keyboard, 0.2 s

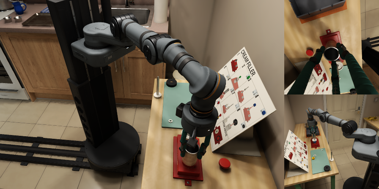R 157 635 421, 0 100 0, -94 0 -35, 50. Base. Camera 1615, -2 66 75, 100 2 0

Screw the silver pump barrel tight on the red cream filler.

> a1 w1 z15
